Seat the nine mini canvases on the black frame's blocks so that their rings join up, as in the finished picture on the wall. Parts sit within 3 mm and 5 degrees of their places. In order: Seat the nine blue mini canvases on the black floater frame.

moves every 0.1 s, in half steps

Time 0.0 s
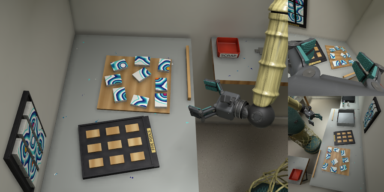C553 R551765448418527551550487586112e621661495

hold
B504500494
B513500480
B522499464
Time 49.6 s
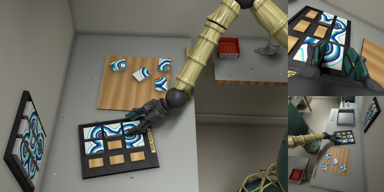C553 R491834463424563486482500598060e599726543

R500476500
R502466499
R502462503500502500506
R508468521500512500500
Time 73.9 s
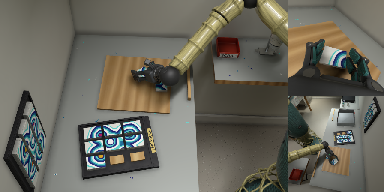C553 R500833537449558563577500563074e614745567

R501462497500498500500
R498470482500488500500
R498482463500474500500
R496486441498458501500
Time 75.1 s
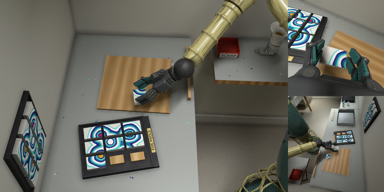C553 R498824494422561486483502599074e625735572

R495498402499430498500
R495498402499432498500
R495498406499434498500e431392371
R495498406501434497500e424412361
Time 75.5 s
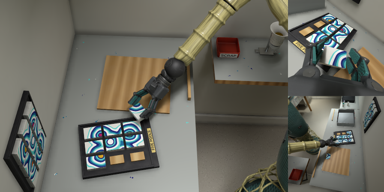C553 R497824473439561449437503578074e614716553

R494500404502432496500e423448369
R496504403502432496500e422480384
R496506403501432497500e424506399
R498508402501432497500
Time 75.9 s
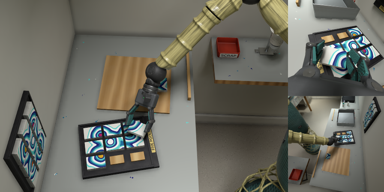C553 R497824452474563427407504536074e597711527

R497510405501434497500
R498510414502442499500
R499510430500452500500
R500508451500466500500
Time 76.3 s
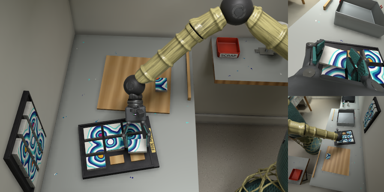C553 R496826433509564424400505493074e583719509

R499508468500478500500
R499504484500490500500
hold
hold
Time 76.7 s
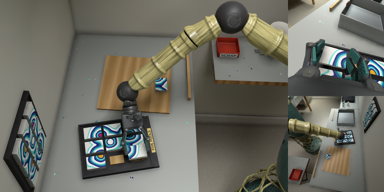C553 R496828429517564425402505482074e580722504

hold
R501504497
R501508494
R500510493
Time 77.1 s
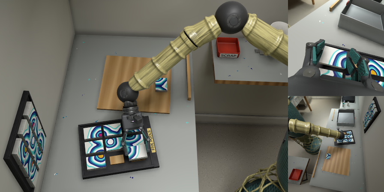C553 R496829429516564425402505483074e580723504

R500508493500498500500
R501508494
R501510497500500500500
R500510500
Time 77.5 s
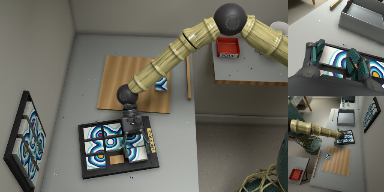C553 R496831427517564425402505482074e579724504

R500506500
R500506500
R501506502
R502504503497500502500
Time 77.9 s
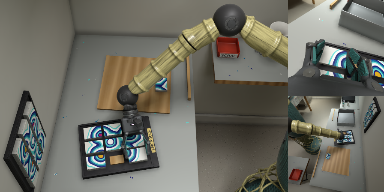C553 R496832428517564425402505482074e578725504

R502506503489500505500
R502508503484500505500
R502510503489500505500
R501508502
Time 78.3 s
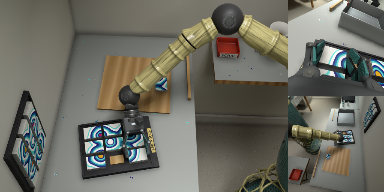C553 R496834428515558420402500482074e578730510

hold
hold
R500500500500500500510
R500500500500500500504
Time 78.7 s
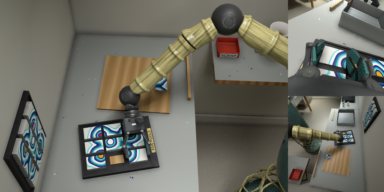C553 R497835428515558420402499482075e578730511

hold
hold
R500498500
R500488500
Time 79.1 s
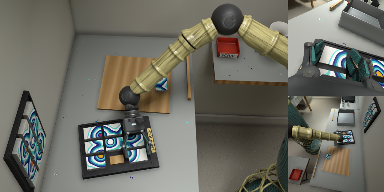C553 R497835429515558420402500482079e578730511

R500476500
R500466500
R501462502500500500486
R504468518500502500500
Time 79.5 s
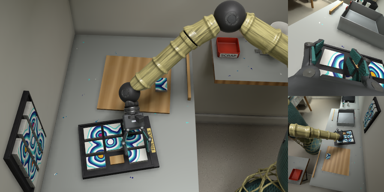C553 R497828429514558420402499482078e580726511

R512478542
R520486570502504499500
R527488592502506499500
R531488606503504501500
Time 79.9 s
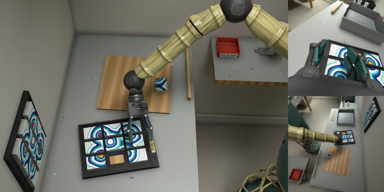C553 R501824443512559420401500485065e587720519

R533492616503504501500
R531494617503506501500
R532498619503506498500
R534498618503506498500
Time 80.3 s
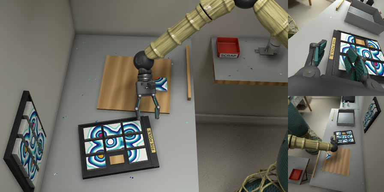C553 R508823469508560421401500490065e597716533

R534500618504506500500
R534502618504506500500
R532504619504504500500
R531506617503504501500e546506554
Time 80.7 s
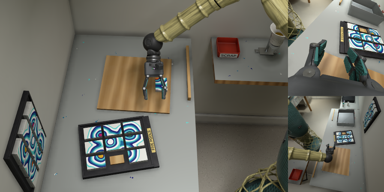C553 R515823495504562422400500495065e608714545

R531508617503506501500e545510552
R531512606503506498500e536510541
R524514584503504498500
R515514557
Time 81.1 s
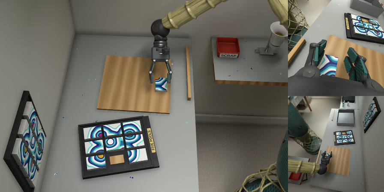C553 R522826518501564423400500499065e617716555

R508510535503502501500
R503506517
R502500503500500500500
hold
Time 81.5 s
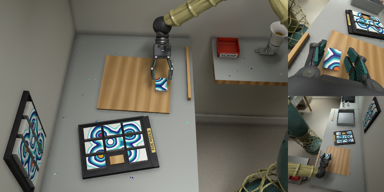C553 R523827523500564423400500500065e618718557

hold
hold
hold
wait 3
R502514499
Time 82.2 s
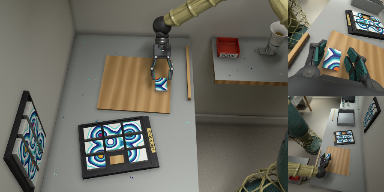C553 R523827523500564423400500500065e618718557

R500528500
R500534500
R500528500
R502520499
